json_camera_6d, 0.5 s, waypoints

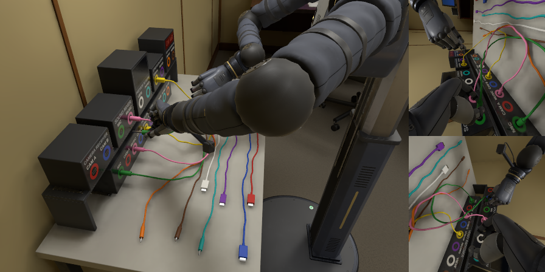R -25 -122 959, -63 27 72, -53 52 -66, 12, tips 15 28 124, 15 66 126, 6 44 74, -10 41 66, -21 40 59. L -154 -13 831, -75 42 51, -19 60 -78, 2, tips 16 -35 124, 17 -58 125, 7 -45 63, -10 -43 56, -22 -41 51. Base. Camera 673, 0 -79 -61
{"right": {"position": [-0.025, -0.122, 0.959], "rotation": [0.559, 0.808, 0.187, -0.533, 0.523, -0.664], "gripper": 0.012, "thumb": [0.015, 0.028, 0.124], "index": [0.015, 0.066, 0.126], "middle": [0.006, 0.044, 0.074], "ring": [-0.010, 0.041, 0.066], "little": [-0.021, 0.040, 0.059]}, "left": {"position": [-0.154, -0.013, 0.831], "rotation": [0.629, 0.681, 0.375, -0.187, 0.601, -0.777], "gripper": 0.002, "thumb": [0.016, -0.035, 0.124], "index": [0.017, -0.058, 0.125], "middle": [0.007, -0.045, 0.063], "ring": [-0.010, -0.043, 0.056], "little": [-0.022, -0.041, 0.051]}, "base": [0.000, 0.000, 0.000]}

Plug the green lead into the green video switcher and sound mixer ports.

{"right": {"position": [-0.025, -0.122, 0.959], "rotation": [0.559, 0.808, 0.187, -0.533, 0.523, -0.664], "gripper": 0.012, "thumb": [0.015, 0.027, 0.124], "index": [0.015, 0.066, 0.126], "middle": [0.006, 0.044, 0.074], "ring": [-0.010, 0.041, 0.065], "little": [-0.022, 0.040, 0.059]}, "left": {"position": [-0.175, -0.010, 0.841], "rotation": [0.638, 0.659, 0.397, -0.148, 0.611, -0.777], "gripper": 0.000, "thumb": [0.018, -0.050, 0.119], "index": [0.019, -0.042, 0.119], "middle": [0.007, -0.045, 0.063], "ring": [-0.010, -0.043, 0.056], "little": [-0.022, -0.042, 0.051]}, "base": [0.000, 0.000, 0.000]}
